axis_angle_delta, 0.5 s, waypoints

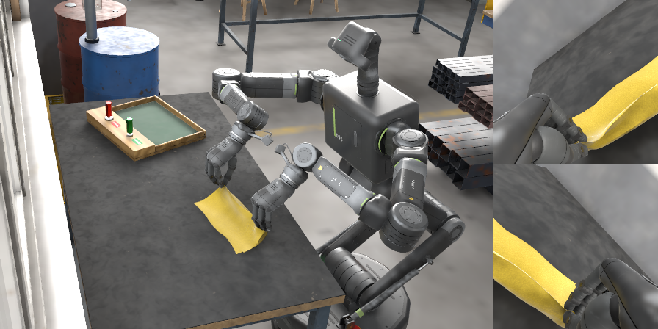R 545 -30 59, 5 1 -100, 99 14 5, 0, tips 15 31 123, 21 45 124, 4 44 124, -13 47 122, -28 49 109. L 524 184 59, 6 0 -100, -100 -4 -6, 0, tips 15 -36 126, 21 -49 125, 4 -49 127, -13 -47 122, -28 -49 109. Base. Camera 1255 1313 1074, -43 -73 -53, -88 47 8

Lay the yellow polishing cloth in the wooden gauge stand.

right position: 7.7 -4.5 10.8; rotation: 0.07 -0.82 -0.57 3.7; thumb: 0.1 0.7 -0.2; index: -0.1 -0.5 -0.2; middle: 0.0 0.0 -0.1; ring: 0.0 0.0 0.0; little: 0.0 0.0 0.0
left position: 8.9 -4.4 10.8; rotation: 0.06 -0.81 -0.58 3.6; gripper: 0.0; thumb: 0.1 -1.8 -0.6; index: -0.1 0.7 -0.3; middle: 0.1 0.5 -0.3; ring: 0.0 0.0 0.0; little: 0.0 0.0 0.0
base: 0.0 0.0 0.0
